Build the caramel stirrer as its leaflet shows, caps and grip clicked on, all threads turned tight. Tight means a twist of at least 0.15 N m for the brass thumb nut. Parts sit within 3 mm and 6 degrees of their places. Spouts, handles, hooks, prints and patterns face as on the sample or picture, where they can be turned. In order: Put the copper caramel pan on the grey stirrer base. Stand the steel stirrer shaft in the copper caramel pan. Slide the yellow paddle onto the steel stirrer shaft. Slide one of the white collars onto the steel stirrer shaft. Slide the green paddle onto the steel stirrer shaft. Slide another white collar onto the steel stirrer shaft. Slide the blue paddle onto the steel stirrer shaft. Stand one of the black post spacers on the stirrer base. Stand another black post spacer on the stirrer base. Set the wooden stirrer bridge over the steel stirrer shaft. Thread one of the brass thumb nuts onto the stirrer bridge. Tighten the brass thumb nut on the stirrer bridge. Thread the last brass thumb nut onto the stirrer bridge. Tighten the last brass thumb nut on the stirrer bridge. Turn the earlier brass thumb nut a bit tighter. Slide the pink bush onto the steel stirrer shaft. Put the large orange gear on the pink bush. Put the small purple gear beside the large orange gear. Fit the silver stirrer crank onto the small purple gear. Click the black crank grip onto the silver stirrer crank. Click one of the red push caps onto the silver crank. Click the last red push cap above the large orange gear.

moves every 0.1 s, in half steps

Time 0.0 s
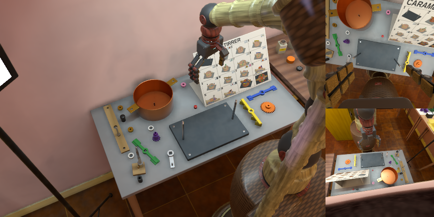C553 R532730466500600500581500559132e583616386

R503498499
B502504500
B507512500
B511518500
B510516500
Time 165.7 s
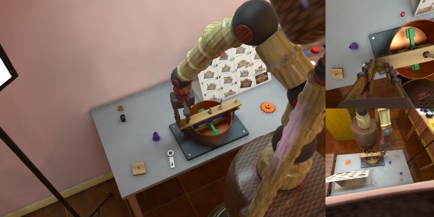C553 R504776440500600500599500511026e550621400

R503496499500608500500
R503496499500608500500
R503496499500608500500
R503496499498608499500
R502496501498608499500
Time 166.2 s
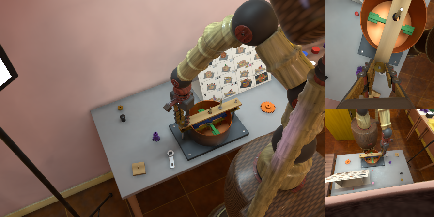C553 R504776440500600500569500428026e550621400

R502496501500608500500
R502498501501606498500
R502498501501606498500
R502498501500604500510
R504496502500586500500
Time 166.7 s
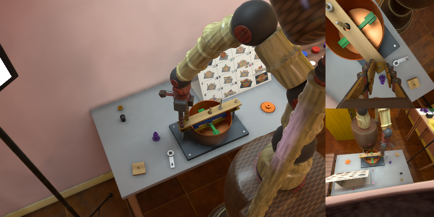C553 R504776439500600500477500403026e549622400

R504496502500562500500
R504496502500532500500
hold
R503498497
hold
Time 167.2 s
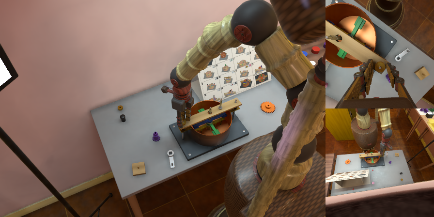C553 R504776440500600500451500413037e550622400

hold
hold
R502496501500480500500
R502496501500454500500
R503498499499426502500
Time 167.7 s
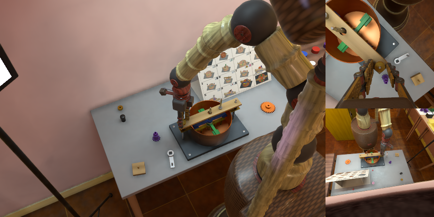C553 R504776440501600500466500406037e549622400

R504498500499404502500
R504496500500396500500
R503496499500394500500
R503496499499394502500
R503498499499394502500
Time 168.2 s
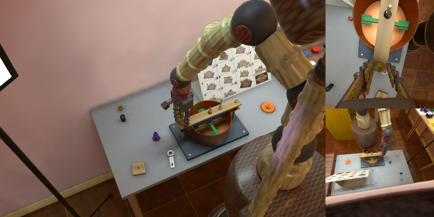C553 R504776440500600500564500423037e550622400

R504498500500394500500
R503498499500392500500
R503496499500392500500
R502496501500394500500
R504496502499394502500
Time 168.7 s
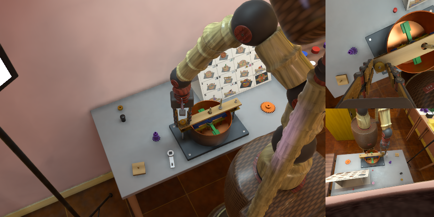C553 R504776440500600500600500503037e550622400

R504498500499394502500
R503498499500394500500
R503496499500394500500
R503496499500394500500
R503496499500394500500
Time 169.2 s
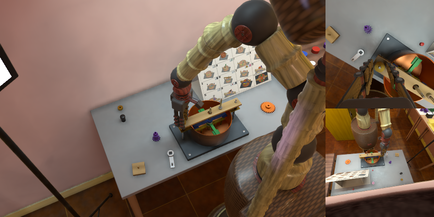C553 R504776440500600500543500590037e550621400

R503498499500392500500
R502498501500392500500
R503498499499394502500
R503496499499394502500
R504496500500394500500
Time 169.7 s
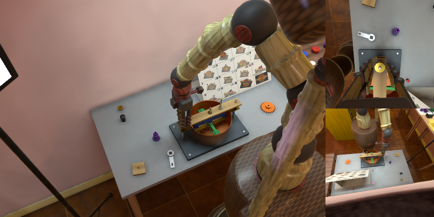C553 R504776440500600500447500585037e550622400

R504496500500394500500
R503496499500394500500
R502498501499394502500
R502498501499394502500
R504498500500398500486
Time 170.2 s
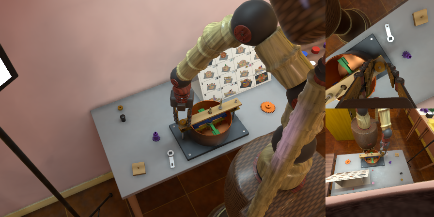C553 R504776440500600499400500503037e550622400

R503496499500416500500
R503496499500440500500
R503496499499468502500
hold
hold
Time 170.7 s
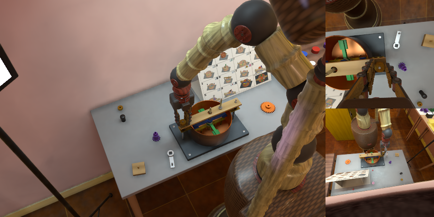C553 R504776440500600499406500465027e550622400

R504496500500500500492
hold
hold
R504496500502522501504
R504496500500548500500
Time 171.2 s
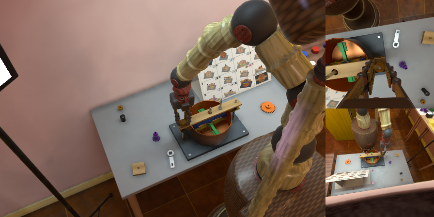C553 R504776440500600500403500476026e550622400

R504496500501576498500
R504496500501598498500
R504496500501606498500
R504496500501608498500
R504496500501608498500
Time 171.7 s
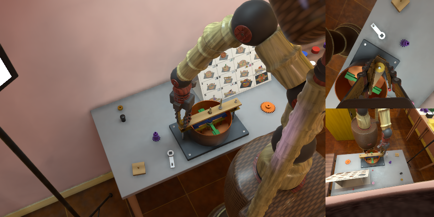C553 R504776440500600500416500554026e550622400

R504496500500608500500
R504496500500608500500
R504496500498608499500
R504496500500606500500
R503498499500606500500
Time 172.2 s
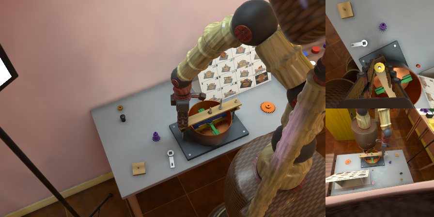C553 R504776440499600500511500599026e550621400

R503498499498608499500
R503498499500608500500
R503498499500608500500
R503498499500608500500
R503498499500606500500
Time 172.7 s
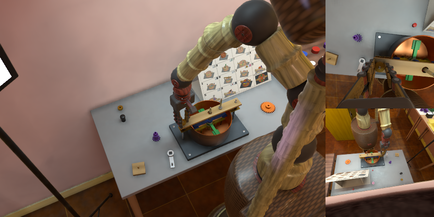C553 R504776440500600500590500544026e550622400

R503498499500606500500
R503498499500608500500
R503498499500608500500
R503498499500608500500
R502498501500608500500
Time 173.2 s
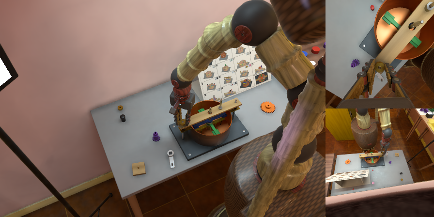C553 R504777440500600501590500456026e550622400

R502498501500608500500
R502498501500608500500
R502498501500608500500
R502498501500604500510
R502498501500584500500
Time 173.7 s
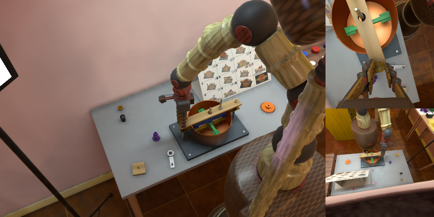C553 R504777439500600500504500400026e550622400

R502498501500560500500
R504498502500532500500
hold
hold
R503496497
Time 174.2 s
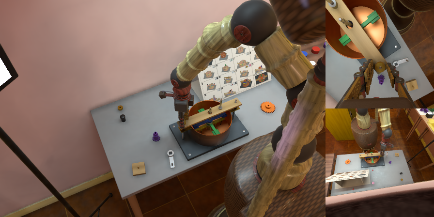C553 R504777440500600500484500401036e549622400

hold
hold
hold
hold
R503476499
R499456502
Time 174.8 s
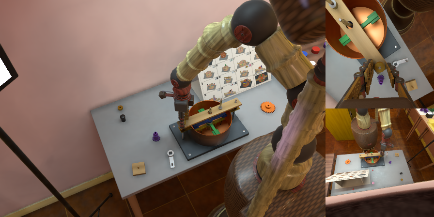C553 R504775440500600500484500401036e550621399

R484444513500496500500
R463448526500492500513
R438476542498488499500
R420510554498484499500
R413532560500482500500
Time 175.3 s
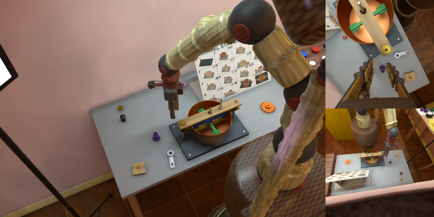C553 R491768448501600500492500400036e546622402

R413536560502482501500
R417536555501482503500
R417536555501482503500
R416536557501482503500
R415538556501482503500
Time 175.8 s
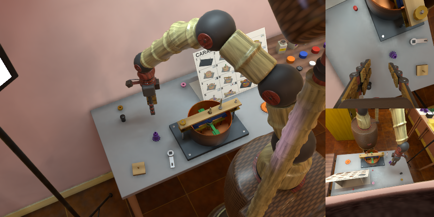C553 R467778464502600499509499400050e527639415

R414538558501482503500
R414538558501482503500
R415538556503482503500
R415538556503482503500
R415538556501482503500
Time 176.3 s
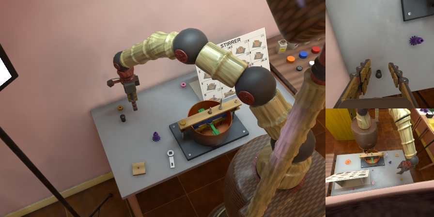C553 R443790479502600500526499403050e512662425

R416538557501482503500
R424542553503484503500
R434546546503486503500
R452544532501490503500
R475538518501494503500
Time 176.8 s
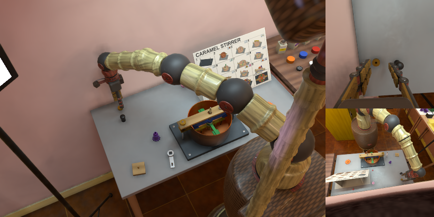C553 R424802492502600499539499408049e501693433

R493522508
hold
hold
R505496498501500503500
Re499544502
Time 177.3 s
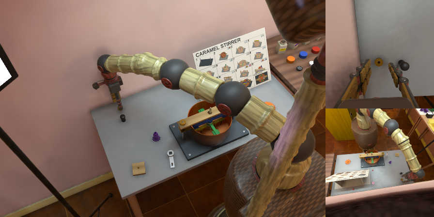C553 R422805494501600500540500408049e500697433

R503496499
hold
hold
hold
hold
R506494496
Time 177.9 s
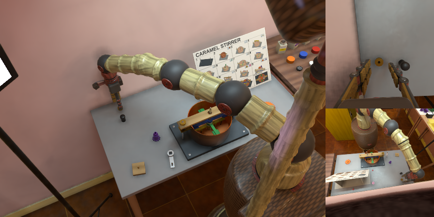C553 R422805494500600500540500408049e501698433

hold
R505494498
hold
hold
R504502500500500500490
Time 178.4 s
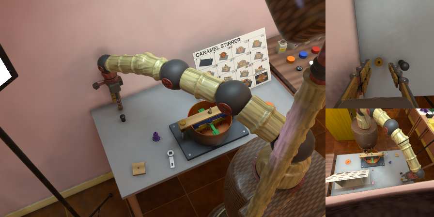C553 R422805493500600500540500408049e501698433

R504508500500502500500
R506520502500504500500
R506526502
R506530500500502500500
R502520501
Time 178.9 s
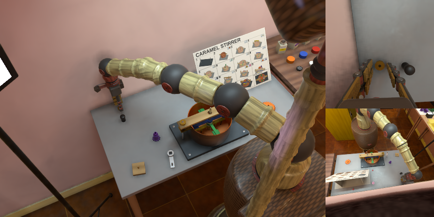C553 R422812494501600500538500407040e500704434

R505512498
R506506496
hold
hold
R505494498499500502483
